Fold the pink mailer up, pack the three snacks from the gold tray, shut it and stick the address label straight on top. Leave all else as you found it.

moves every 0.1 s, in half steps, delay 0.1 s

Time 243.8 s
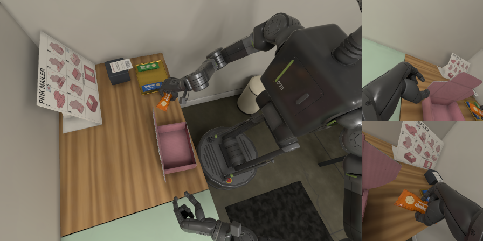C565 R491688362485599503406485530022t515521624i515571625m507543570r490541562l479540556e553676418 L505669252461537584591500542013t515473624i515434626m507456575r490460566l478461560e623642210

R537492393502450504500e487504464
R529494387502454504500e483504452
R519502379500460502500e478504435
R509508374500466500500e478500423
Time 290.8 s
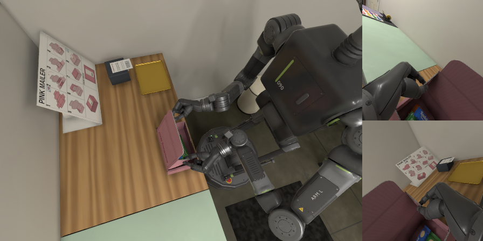C565 R499684335434539436430499571000t516539624i517553626m507545562r490543556l478542551e595691405 L513684287409539516518501598000t517460624i516446626m507455563r490457556l478458551e592664235

R522556499500486496500e517492544 L520556513502514496500e548528501
R516560500500486496500e515490540 L514560510502514496500
R512562500500484496500 L510562506502516498500
R510554498500486496500 L508552506502514498500
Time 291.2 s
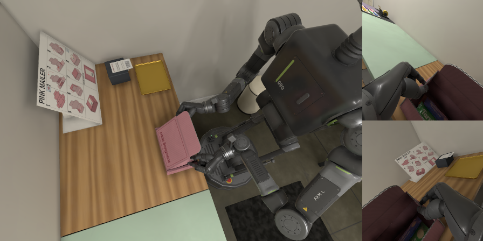C565 R502694336439539432425499566000t515538624i517554626m507545562r490543556l478542551e599690413 L517695288411540522525501597000t516461624i516446626m507455563r490457556l478458551e600668234

R508532496500490496500 L504532506
L500514508
hold
R502506494
Rt503516494i502483493 Lt501484494i503518493
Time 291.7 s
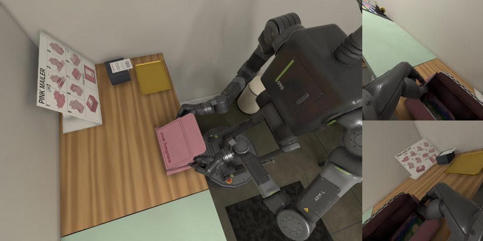C565 R503698337440539430424499565000t515538624i517554626m507545562r490543556l478542551e600689414 L518698288411539524527502596000t515461624i516446626m507455563r490457556l478458551e602669234

Rt500503499i500497499 Lt500497499i500503499
Rt500499500i500501500 L498504506502506496500t500501500i500499500
Rt500499500i501501500 Lt501501500i500499500
Rt500499500i500501500 L498502504502504498500t500501500i500499500
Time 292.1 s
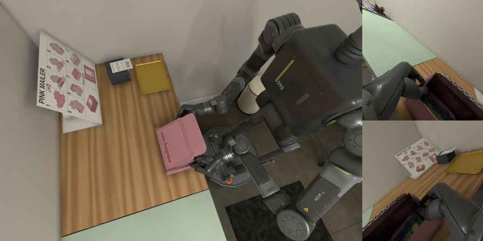C565 R504698336441540430423499564001t515535625i517556626m507545562r490543556l478542551e600689414 L518698289412540526528501596000t515464625i516443627m507455563r490457556l478458551e602668234

Rt500498500i500502500 L498500502t500502499i500499499
Rt500493500i499508499m500499503r500499502l500499502 Lt500507500i499493499m500501503r500502502l500501502
Ri499509498m500499504r500499503l500499503 L498500500t500507500i499492498m500502504r500501504l500501503
Rt500497500m500497506r500498507l501498505 Lt500504500i499493498m500501507r500502507l501502506
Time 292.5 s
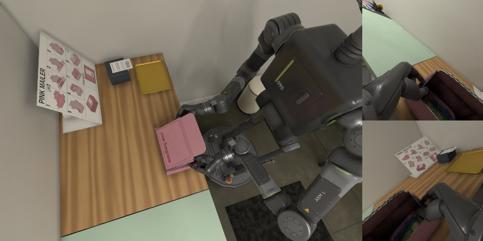C565 R504699336442540429422500563009t515530625i516563625m507544565r490542558l478541553e599689415 L518699289413540527529500596008t515470624i515436626m507456566r490458558l478459552e602668234

Ri499503499m500500507l501499503 Ll500500504
R504496506i499500501r500500503l501498504 L506498498m500500505r500500504l500500502
R514492518500498500500i499498501m500501504r500500502 L522492495500502500500i500500501r500500502l500500502
R527488527500496500500t500503499i500499500m499500503r500500503l500499503 L536486493500504500500t500495499i501501500m499500503r500501503l501501503
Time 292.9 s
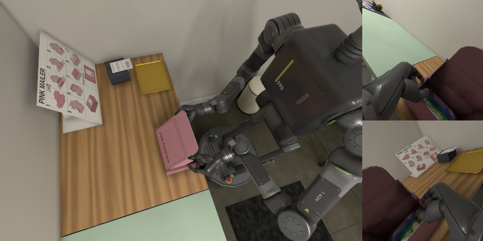C565 R504698337442540429422500563011t515529625i515567625m507543572r490541563l479539557e600689416 L519698289413541527530500596011t515471624i515433624m507457572r490459563l478460556e603668233

R533484531500494500500t500499500i500499500r500500502 L544484493500506500500t500501500i500498501l501501503
R535480535502494502500t500499500r500500502e519478554 L544480481500512500500t500506500
R539474545508492506500i500499500e522470565 L545468451504526504500
R543470539514490512500t500498500i500500499e524466563 L532462431506540502500t500507500i500497500
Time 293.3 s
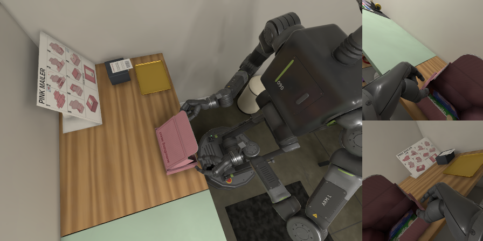C565 R513694345445541427419497559010t515529624i515565626m506543574r490540566l478539559e605684428 L529693284416539536539499592015t515474624i515430626m506457574r490460566l479461560e612660222

R540470511520488515500i500500499 L500470436504548496500t500510500i500492500
R536474483522486515500i500501500 L467482449500552492500t500514500i500487500
R529476469522484515500 L447490455496552490500t500513500i500488500
R527478463522484517500i500500501 L439490458496552488500
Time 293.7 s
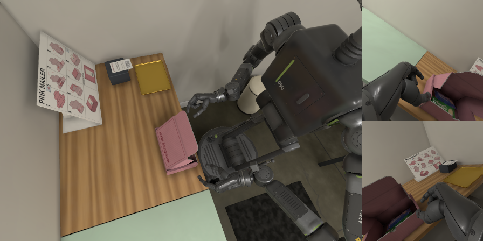C565 R521688344448547429415479549012t515528624i515566625m506543574r490540566l478539559e607681433 L527689274436543564569497572035t515488624i515418626m506457574r490460566l479461560e622639209

R529476461522484517500 L435488458496554486500
R527476465522486515500i499500500 L441488462496548486500t500502500i500498500
R517478472518488514500e482506494 L453490479496536482500t500507500i500493500
R507480476514490512500 L464492495495524480500t500512500i500488500
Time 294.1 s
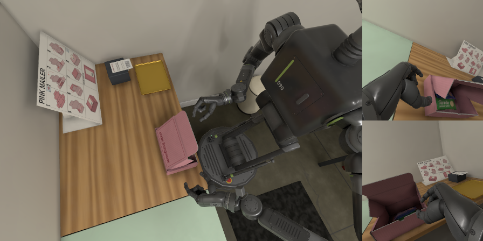C565 R527684336449552431414462535012t515528624i515566625m506543574r490540566l478539559e606682431 L517688267465550580588489545043t515493624i515413626m506457574r490460566l479461560e615627207

R503480480514490510500 L466494501493520478500t500514500i500486499
R505474476516488512500 L464496507493520472500
R505470472516488514500 L460494509491522466500i500496500
R505466468518488514500 L456494511489524460500
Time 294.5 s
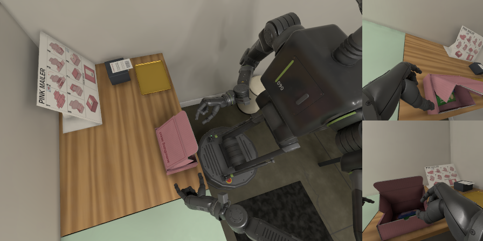C565 R528680332450555433415453525012t515528624i515566625m506543574r490540566l478539559e601684429 L511687268484556581591476534064t515507624i515399625m506457574r490460566l479461560e595609210

R505462466520486513500 L452494513487526456500e386428567
R505460464522484515500 L446492515487526454500e394460573
R507460464522484517500 L444494515487526454500e406490575
R501456458524484517500t500499500i500501500 L447494531489524454500t500504499i500497499e404516583
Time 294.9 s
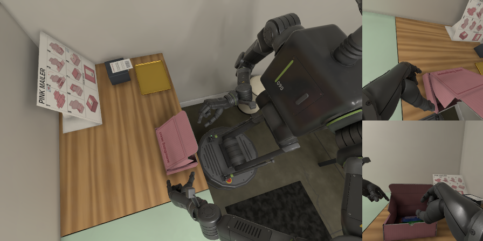C565 R530671323450560438421440506012t515528624i515566625m506543574r490540566l478539559e592686423 L501686271522562575583447519064t515507624i515399625m506457574r490460566l479461560e573599225

R491450454524484517500 L455502555489518456500e412530588
R481438450524482517500 L458504579489512458500i500497499e417542598
R473434451527482519500 L460508593487508460500t500501500e423558608
R477448461520486515500 L472508579489504468500e444554593
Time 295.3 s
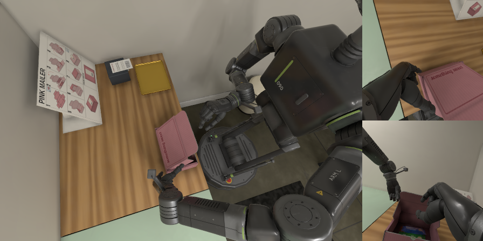C565 R527661314449564443428431488013t514527624i515567625m506543574r490540566l478539559e574687412 L493687283546557568567427516069t515511623i515397625m506457574r490460566l479461560e556608245

R489472480510492508500 L489504540
L500498508500500496500
hold
hold
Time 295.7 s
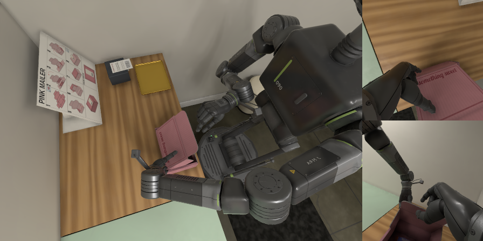C565 R524656311448565445433429479013t514527624i515567625m506543574r490540566l478539559e569686408 L491688290553554565558421518069t515511623i515397625m506457574r490460566l479461560e552612252

hold
hold
L500498502
R500498502 L500496502
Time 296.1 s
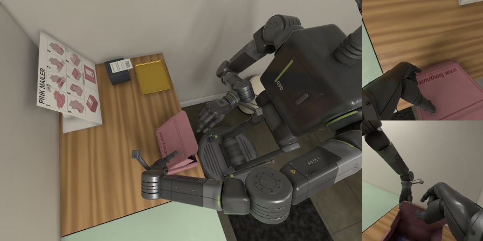C565 R524656311448565445433429479013t514527624i515567625m506543574r490540566l478539559e569686409 L491688290553554565559421518069t515511623i515397625m506457574r490460566l479461560e552613252

hold
hold
hold
R504518500498502506500 L501516520
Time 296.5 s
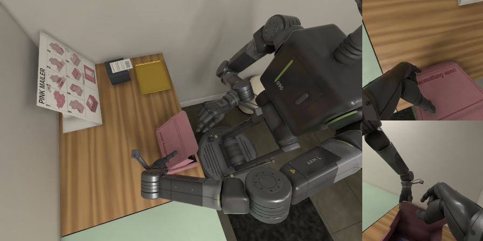C565 R524656311448565445433429479013t514527624i515567625m506543574r490540566l478539559e569686409 L491688290553554565559421518069t515511623i515397625m506457574r490460566l479461560e552613252

R504534498498502510500 L501532538e496534514
R494540496 L503530536e502536508
R480532493 L502512516498500502500e504518498
R472528491 L504506506
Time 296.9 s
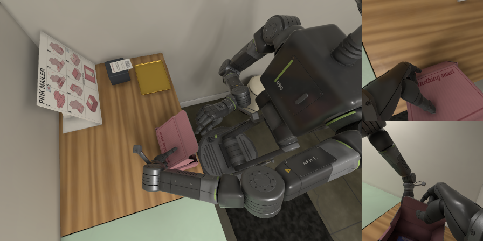C565 R522663310445562444436426480013t514527624i515566625m506543574r490540566l478539559e573687412 L490693296553555565559421518070t515511623i515397625m506457574r490460566l479461560e552618254

R472530491500502500500e490496504 L506506506
R478526495e492498502 L506506506
R484522496t501503500i499502501e496500500
Rt500505500i499500501e498500498 Lt498500500i499505502
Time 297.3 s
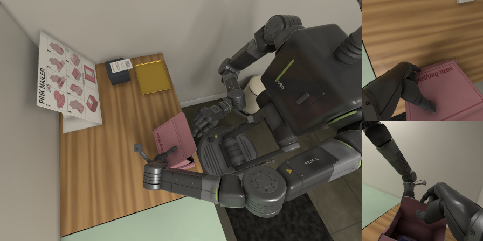C565 R520665309444560444437424482010t515528624i516562624m506543574r490540566l478539559e572686413 L490693296552556565560423519071t516511624i516391623m506457574r490460566l479461560e552618254

Rt500505500 L508508506
Rt500505500i499500501 Li498507503
Rt500505500i499502502 Li498508503
Rt500504500i499503502 Li498509503
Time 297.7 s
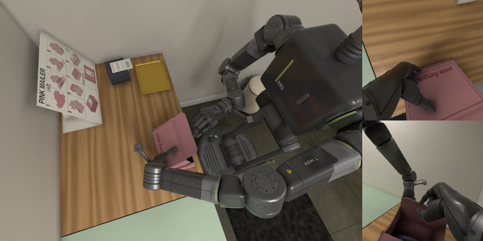C565 R520665309444561444437425482000t515535624i517555623m506543574r490540566l478539559e572686413 L490693296551556565561423519071t516510624i516391623m506457574r490460566l479461560e552618254

Rt500505500i499504503 Lt498501499i498510503
Rt500505500i499504503 Li498511503
Rt500505500i499505503 Li498512504
Rt500505500i499504503 Li498513504
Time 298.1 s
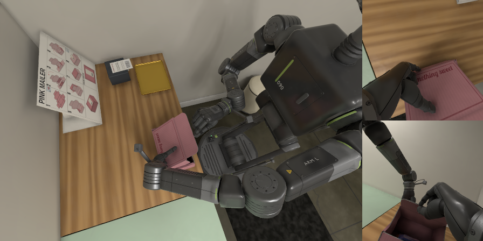C565 R520665309444561444437425481000t515538625i517550623m506543574r490540566l478539559e572686413 L490693296551556565561423519072t515511623i516391622m506457574r490460566l479461560e552618253

Ri499504503 Lt498500500i498514504
Ri499503503 Li498514504
R490514496502500500500i499502503 Li498515504
R492520498498502514500 Li498516504
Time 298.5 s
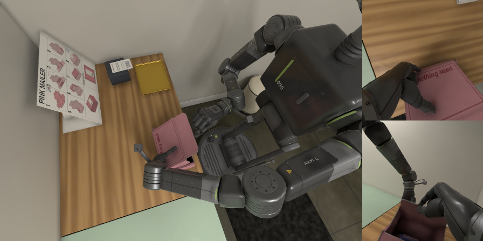C565 R520665309443560443438424482000t514537626i517547624m506543574r490540566l478539559e572686413 L490693296551557565561423519072t515512623i515392623m506457574r490460566l479461560e552618253

R494526498493502528500t501511497i500502500m500500499r500500499l501501499
R498530500491502534500t501506498i500504501m501500498r500500498 Lt498499500i498517505
R498530500491502536500m500500499r500500499e536506513
R498530500491502536500i499504501e514502510 Lt498499499i498519505
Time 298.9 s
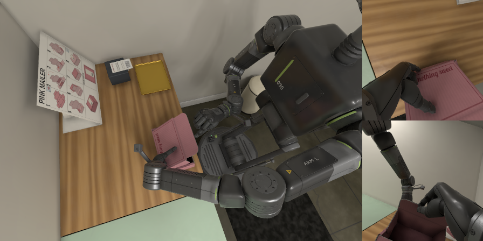C565 R521667309431542440456411488000t514537626i518548625m506543573r490540565l479540558e581687416 L490693296551557565561423519072t515511623i515392623m506457574r490460566l479461560e552618253

R496530498491500536500t501505499m500500501r500500501l500499501e492496508 Lt498498500
R496530498491500538500e472492505 Lt499496500i498520505
R494530498491500538500m500500501 Lt498495501i498520505
R492534498489502536500t501508497i501494498 Li498520505
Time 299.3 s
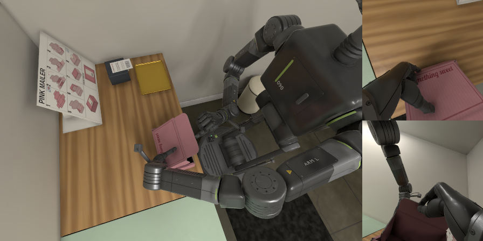C565 R522670310423516438483402495000t515541625i517554626m506543574r490540566l479539559e577686418 L489693296551557565561423519069t514509623i515394623m506457574r490460566l479461560e552618253

R490538496489502536500t502519492i503481492m500500498r500500498l500501498 Lt500497501i498520505
R490540496491500536500t502526491i504475489m500500497r500500497l501500497
R486542496493500534500t501515496i502483494m500500497r500500497l501501497 Li498521504
R480548495493500530500t501503500i501492498m500500497r500500497l501501497 Lt501498500
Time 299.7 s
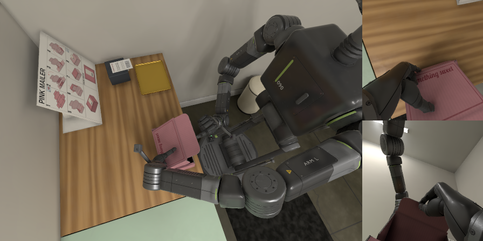C565 R523675310423488438512401504000t514550623i516560628m506543571r490540563l479539556e570685413 L489693296551557565561423519068t514508623i516394624m506457574r490460566l479461560e552618253

R476554493493500526500m500500497r500500497 Li498521505
R468556491496502518500m500500497l500500498 Lt501499500i498523505
R464550489500502508500t500503498i502477494r500501499l500500499 L516506510502502494500
R468532491i502474494m501500500r500501500l500500501 Li497525505
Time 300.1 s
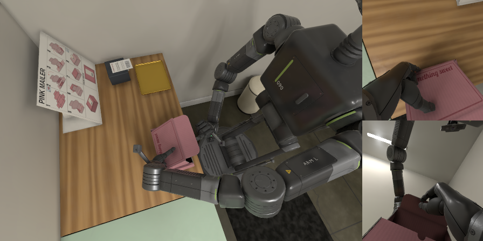C565 R521684309427471438529405510000t515550623i516572629m506544568r490540560l479540554e565686403 L489693295551556565561423519069t518508623i516392623m506457574r490460566l479461560e552619254

R472514493t500497500i502474495m500500502r500501502l500500502 L520508513i497526506
Ri502488497m500500501r500500501l500500501 Lt498501501i500498500
Rt500499499i501491497 Lt499503500i501485497
Rm500500499 Lt500503500i502484497
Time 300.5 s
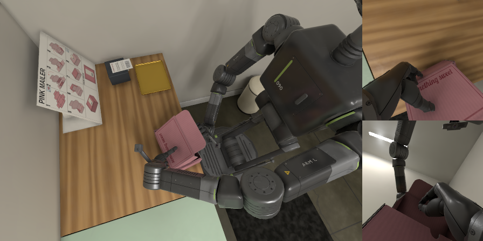C565 R517687308425474439527404508000t515543624i516553626m506544569r490541561l479540555e564686402 L491694297553555565559421518063t515509624i514405627m506457574r490460566l479461560e552619253

Ri501494498 Lt500502500i501489497
hold
R504498500t500503499i501497499 L502498500
Rr499500499 Li500496499
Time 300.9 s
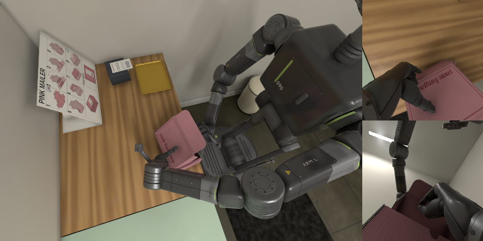C565 R517687308425474439527404508000t515542624i517552626m506544568r491541561l479540555e564686402 L491694297553555565559421518068t515511623i515400625m506457574r490460566l479461560e552618253

Rt500503498
L502496500
Ri501498499
R502502502502500496500t500502499i501499500 L502498500500500502500
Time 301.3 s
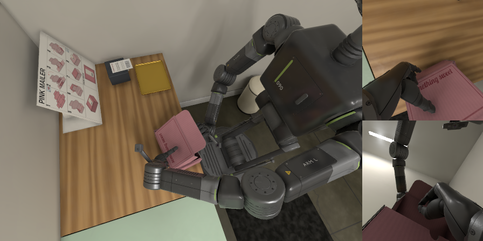C565 R518687308425475439526404508000t515541623i518552626m506544568r490541561l478540555e565686402 L491694297553555565559421518069t515511623i515396624m506457574r490460566l479461560e552618253

R504504502504500488500t500498500i500503501m500500502r500500502l500500502 L504500502498500504500e506504488
R506506504506500482500t499492500i499508501m500500505r500501503l500499504 L506500502498500506500
R508508504505500480500t499489500i498513501m500500505r500501504 L506500502498500506500
R506508502505500478500t499492501i498509500r500500502 L504498500498500506500
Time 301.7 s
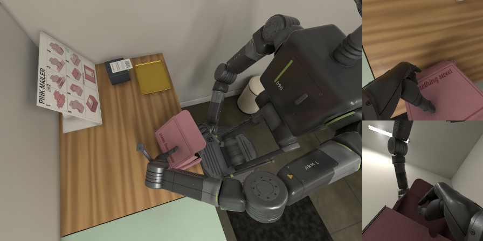C565 R518689309423485438516401504000t514535623i517557627m506544573r490541564l478539559e567686406 L492694297551557564562424519069t515511623i515396624m506457574r490460566l479461560e553618250

R502508500507500472500t500494501i498512500r500500502l501500501 L502498502498500504500
R500506500509500470500t501498501i500503498m500500501r500499501 L504498502498502502500
R500506502509500470500t501496501i499504499 L502500502498502502500
R502504502509500468500i499503499r500499501 L502500502498500504500
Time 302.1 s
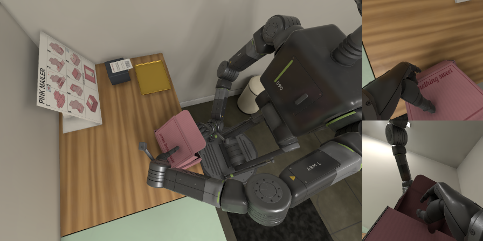C565 R518691309422505438494400498011t514529624i516565626m506544574r490541565l479539559e571687411 L492694297550559563564425519069t515511623i515396624m506457574r490460566l479461560e554617249

R502504502509500466500t500496500i499504500e533502523 L504498502498500504500
R504504502511500466500t500497500i499504500 L506498500498500504500
R504502500511500464500i500503500 L504498500498500506500
R504502500511500464500t501498500i500503500 L504500502498502506500
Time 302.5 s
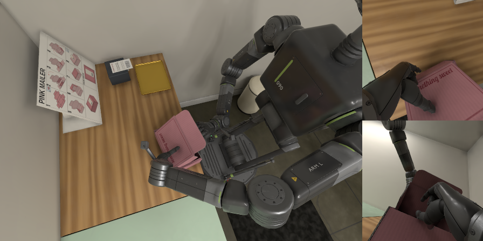C565 R518694309428533439466407490017t514525624i515570626m506544575r490540566l479539559e578687416 L492695297548562562567428520070t515511623i515396624m506457574r490460566l479461560e554616248

R502502502511500464500 L504500502498502506500
R504502502511500464500t500498500i500502500 L506502502496502508500
R508506502511500462500t500497500 L508502502494500510500t499498500
R510510502511500462500t500496500 L508504504492502514500t499497501i500501500
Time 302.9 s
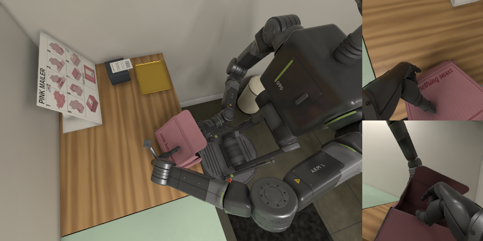C565 R520695309440556442442420483016t515528623i515572626m506544575r490540566l479539559e586688416 L493695297545566560571433522071t516513623i515396624m506457574r490460566l479461560e555614246

R510514504513500464500t500494501i500501500 L508504504492502516500
R512516504513500464500t499491502e482496504 L508506504490502518500t498495501
R512516506511500466500t499489502e470494505 L510508502489502522500t498494502
R518512506515502476500t499485502 L510508504487504524500t498493502i500500501e510476486
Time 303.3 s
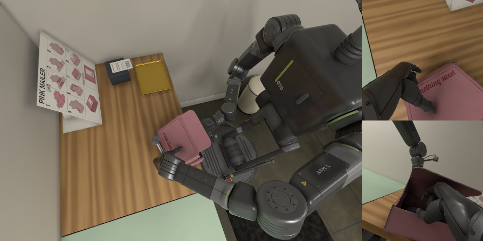C565 R522697310454571446426436478012t516532623i515573626m506544575r490540566l479539559e584688417 L494697298537575555579443524070t516512623i515397624m506457574r490460566l479461560e557609243

R522508507524506489500t498483502 L512510504489504524500t497493502e508482488
R526504507530508501500t497481503i500499500 L510512504489502522500t496489503i500502501e506488492
R528502509536510509500t496480503 L510514502491502520500t495485504e504486496
R528500509534510511500t495478502i499500500 L510516504489502522500t496488504e500488500
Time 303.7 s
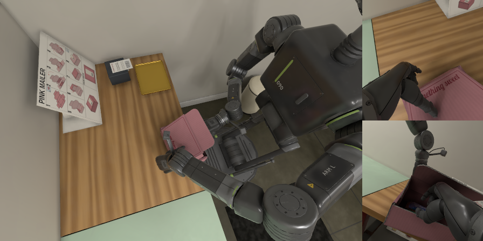C565 R527697312453580462424442471014t518529624i515572626m506544575r490540566l479539560e584688413 L495697298527583549586457526074t518517621i515398625m506457574r490460566l479461560e558606241

R528500509528508509500t494479501i500501500 L510520504487502526500t497487504i500507502m500500499r500500499l500500499e502486500
R528500511520504505500t494479500 L512524504485502530500t497479505i500516503m501500497r500500497l500500497e500500500
R526498511t494479500 L512528504481502535500t496464508i501526503l501500497e510526484
R520498509t494481500i500501500 L510530506483502532500t495457508i501528501m500500497r500500497l501499497e513552478
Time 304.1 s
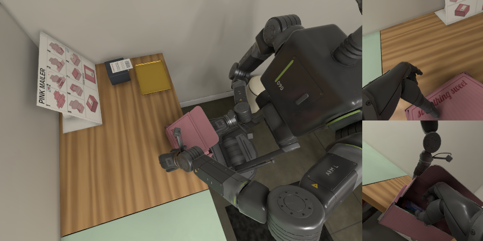C565 R533696314448581474426442466019t516524624i515572626m506544574r490540566l479539559e588690411 L495698298510591540594478527065t525518621i516420629m507457571r490460563l479461557e559604240

R510500506t494481500i500501500 L508530504489500522500t493457508i501520499m500500497r500500497l501499498e511556480
Lt489491502i499481498m500500502r500500502l500500502e506542490
Rt501505500 Lt497507496i499480497m500499503r500500502l500500502
Rt504514500 Lt498515496i499479497m500499503r500500502
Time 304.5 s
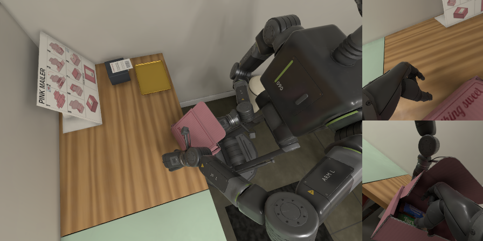C565 R533696314448582475426443466033t512511625i515573626m506544574r490540566l479539559e589690411 L496703299504593538594484529044t515494626i515413627m506456572r490460564l479460558e560610238

Rt504514500 Lt500512498i500486498m500500502r500500502l500500502
Rt503509500 Lt500511499
Rt501504500 L498498500i500494500
Lt500502500
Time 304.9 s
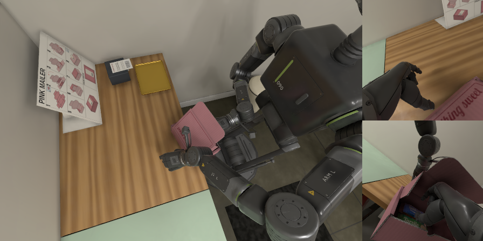C565 R533696315448582476426443465022t515522625i515573626m506544574r490540566l479539560e588690411 L496702298504593537595485529062t515505624i515400625m506457574r490460566l479461559e560611238

hold
hold
hold
R506492506 L492486494504500486500t500501500i500499500e496482506
R510484510502500498500t500498500i500503500 L484474490509498472500t500504499i500497499e494474510
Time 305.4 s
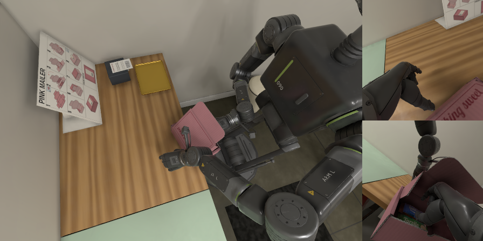C565 R533696315448582476426443465021t515522625i515573626m506544574r490540566l479539560e589690412 L496702298505593537594484529063t515506624i515400625m506457574r490460566l479461559e560610238

R512482512 L478464491515498468500i500497499e498490504
R512484512502500496500 L480466493515498468500e500514500
R512490510504502492500 L486472488517496468500
R512492508506502488500i500499500 L490472488517496468500
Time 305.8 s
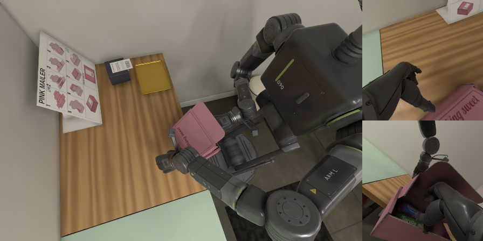C565 R536693317450584477424445465024t515521625i515575626m506544574r490540566l479539560e590689412 L492696296525585546587460528068t515510623i515398625m506457574r490460566l479461559e560611239

R512494508506500486500 L492474486517498466500
R512496508506500486500t500497500i500501500 L492476488517498468500
R508498506506500488500 L494486492511498480500
R504502504506500488500t500498500 L498494498
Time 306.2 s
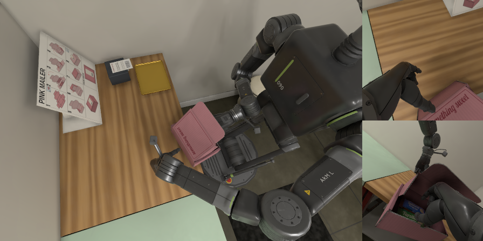C565 R539692319459589481419455463026t515519625i515576626m506544574r490540566l479539559e590690410 L491690294542571557575437523068t515510623i515398625m506457574r490460566l479461559e558616242

R502504504506500486500t500496500i500503500
R504504504508500486500t500498500i500501500
R504504502506500488500t500495500i500504500
R502506502506500488500t500499500i500501500 L500498500500500500500
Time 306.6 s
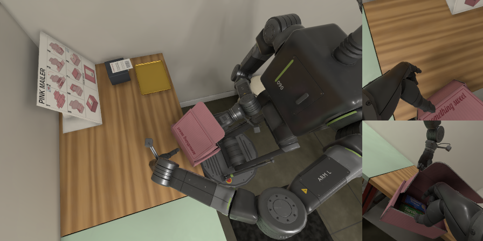C565 R540694319469594485415465461031t515515625i515578626m506544574r490540566l479539559e590690407 L491690294542570558574436523068t515510623i515398625m506457574r490460566l479461559e558616242

R500508502506500488500t500494500i500506500 L500496498502500496500
R500508500506500490500t501498500i500502500 L498494494506498490500
R498510500504500490500t501494500i500506500 L496492490508496482500i500498499
R496512500504500490500t500497500i500503500 L496492488509496478500
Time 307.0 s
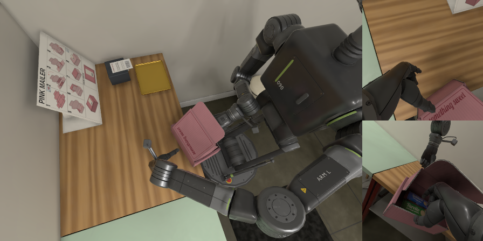C565 R540696319475596489413473460037t515512625i515582626m506544574r490540566l479539559e589691404 L490689293545566560570432522068t515510623i515398625m506457574r490460566l479461559e557618244

R494512498504500492500t500494500i500506500 L496490490509498480500t500501500i500497499
R494512498504500492500t500496500i500503500 L496492490508498482500
R494512498504500494500t500494500i500506500 L498494494506498490500
R492514498504500494500e486502492
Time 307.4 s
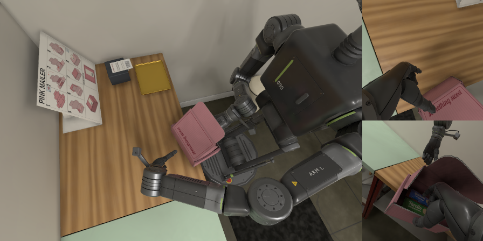C565 R538699319482598492411480459047t515505625i515589626m506544574r490540566l479539560e587691402 L489687291553555565559421518069t515511623i515397625m506457574r490460566l479461559e554621250

R492514496502500494500t500494500i500505500
R492512496502500494500t500496500
R490506496
R488502496
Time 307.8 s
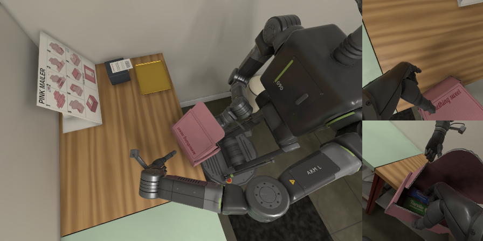C565 R537702318486599493410485459055t515499625i515594626m506544574r490540566l479539560e585691401 L489687290553555565559421518069t515511623i515397625m506457574r490460566l479461559e554621250

R486498496t500506500i500496500m500500499r500500499
R484498496t500501500i500501500m500500499r500501500
R482498494t500504500i500498500e476498497
R480498495t500515500i501486500m500500497r500500497l500500498e468496499
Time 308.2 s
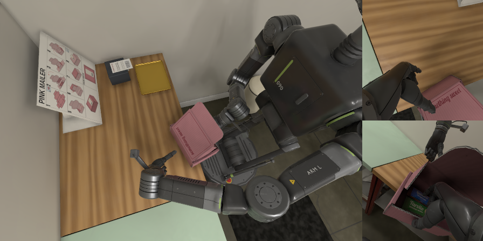C565 R533702317486599493410485459053t515501625i515593626m506544574r490540566l479539559e582691400 L489687290553555565559421518069t515511623i515397625m506457574r490460566l479461559e554621250

R478500497t501528499i502473499r500500497e474496499
R478500495t501529497i502473497m500500497r500500497l501500497
R478500495t499488499i499512499m500500503r500500502l500500502
R480498495t498474500r500500502l500500502
